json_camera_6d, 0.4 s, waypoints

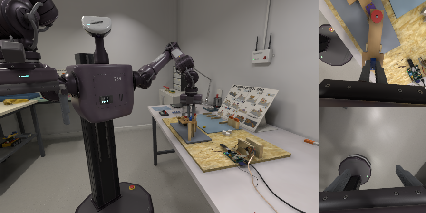R -272 42 339, 3 97 23, -73 18 -65, 110. L 170 52 851, 3 97 23, 93 6 -37, 11. Base. Camera 410, -3 -97 -23
{"right": {"position": [-0.272, 0.042, 0.339], "rotation": [0.678, 0.154, -0.719, -0.734, 0.178, -0.655], "gripper": 0.110}, "left": {"position": [0.170, 0.052, 0.851], "rotation": [0.378, -0.225, 0.898, 0.925, 0.059, -0.375], "gripper": 0.011}, "base": [0.000, 0.000, 0.000]}

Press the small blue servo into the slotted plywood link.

{"right": {"position": [-0.272, 0.042, 0.340], "rotation": [0.678, 0.153, -0.719, -0.734, 0.178, -0.655], "gripper": 0.110}, "left": {"position": [0.170, 0.063, 0.853], "rotation": [0.364, -0.227, 0.903, 0.931, 0.059, -0.361], "gripper": 0.000}, "base": [0.000, 0.000, 0.000]}
